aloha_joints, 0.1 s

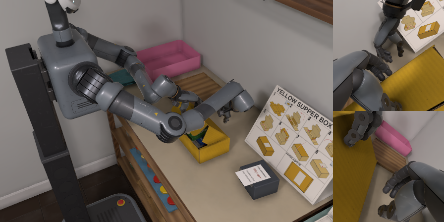R joints 40 41 -31 70 96 -71 -67, 628 -198 123, 2 16 -99, 18 97 17, 25, tips 17 26 124, 25 68 125, 6 68 125, -14 68 121. L joints 58 8 -79 96 15 -95 96, 480 -169 181, 8 0 -100, -100 -2 -8, 57, tips 17 -11 124, 27 -84 125, 6 -85 125, -16 -84 121. Torso joints 748. Base. Camera -108 -1217 1123, 32 73 -61, 89 -45 -6
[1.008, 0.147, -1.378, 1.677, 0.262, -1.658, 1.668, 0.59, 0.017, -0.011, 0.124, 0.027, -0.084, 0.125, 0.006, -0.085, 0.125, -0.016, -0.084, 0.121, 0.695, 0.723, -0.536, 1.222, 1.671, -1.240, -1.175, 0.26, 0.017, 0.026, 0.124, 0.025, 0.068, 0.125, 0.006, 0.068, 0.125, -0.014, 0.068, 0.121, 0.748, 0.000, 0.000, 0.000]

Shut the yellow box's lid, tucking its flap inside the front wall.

[1.010, 0.144, -1.378, 1.671, 0.265, -1.655, 1.666, 0.57, 0.017, -0.012, 0.124, 0.027, -0.083, 0.125, 0.006, -0.084, 0.125, -0.016, -0.084, 0.121, 0.668, 0.676, -0.566, 1.208, 1.643, -1.180, -1.191, 0.26, 0.017, 0.026, 0.124, 0.025, 0.068, 0.125, 0.006, 0.069, 0.125, -0.015, 0.068, 0.121, 0.748, 0.000, 0.000, 0.000]
